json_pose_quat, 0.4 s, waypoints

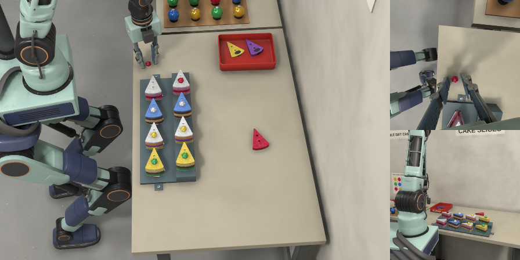R 336 77 22, 1 0 -100, 98 19 1, 33. Base. Camera 248 -1153 1365, 11 56 -82, 98 -21 -2
{"arm": {"position": [0.336, 0.077, 0.022], "rotation": [0.001, 0.634, 0.773, 0.004], "gripper": 0.033}, "base": [0.000, 0.000, 0.000]}

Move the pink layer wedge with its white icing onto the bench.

{"arm": {"position": [0.335, 0.076, 0.037], "rotation": [0.000, 0.634, 0.773, 0.004]}}
